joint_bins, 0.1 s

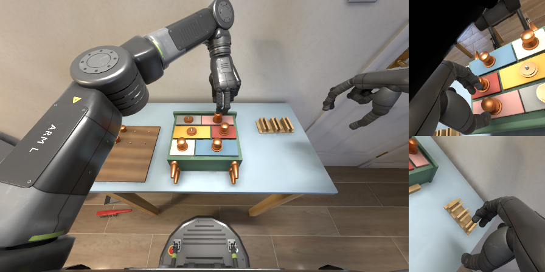R joints 148 88 -107 123 99 -82 19, 381 -346 229, 0 0 -100, 94 33 0, 55, tips 15 12 125, 24 81 125, 6 82 125, -10 40 66, -22 39 59. L joints 108 -7 -90 37 132 -114 -111, 487 -47 172, 0 0 -100, 97 25 0, 39, tips 16 -20 124, 23 -74 126, 6 -74 125, -10 -41 64, -22 -40 57. Torso joints 212. Base. Head 0 46. Camera 133 -4 469, 60 0 -80, 0 -100 0

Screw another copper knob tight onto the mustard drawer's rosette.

128 128 128 128 128 128 128 145 128 128 128 128 128 128 128 128 128 128 128 128 128 128 128 128 149 129 152 131 143 150 102 128 128 128 128 128 128 128 128 128 128 128 129 128 128 128 128 128 128 128 128 128
